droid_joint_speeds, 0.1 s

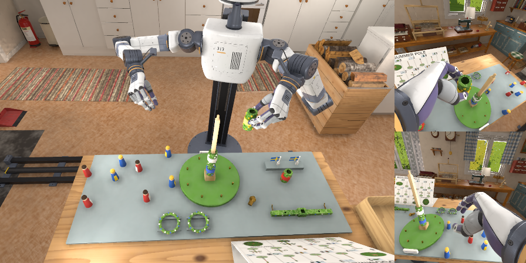R joints 41 80 -27 121 81 -40 48, 540 -265 314, 29 60 -75, 94 -3 35, 36, tips 15 21 125, 23 72 126, 6 73 126, -10 40 66, -21 39 60. L joints 75 33 -36 97 64 -87 68, 626 110 391, 7 -63 -77, -99 -12 1, 27, tips 15 -23 124, 24 -65 126, 6 -64 125, -10 -43 56, -22 -42 51. Torso joints 685. Base. Camera 1194 5 891, -68 -9 -72, -18 98 4

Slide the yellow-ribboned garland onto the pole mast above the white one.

[0.00, 0.00, 0.00, 0.00, 0.00, 0.00, 0.00, 0.63, 0.000, 0.000, 0.000, 0.000, 0.000, 0.000, 0.000, 0.000, 0.000, 0.000, 0.000, 0.000, 0.000, 0.000, 0.000, 0.54, -0.65, -0.22, -0.61, -0.20, -0.12, 0.14, 0.87, 0.000, 0.000, 0.000, 0.000, 0.000, 0.000, 0.000, 0.000, 0.000, 0.000, 0.000, 0.000, 0.000, 0.000, 0.000, 0.000, 0.000, 0.000, 0.00]
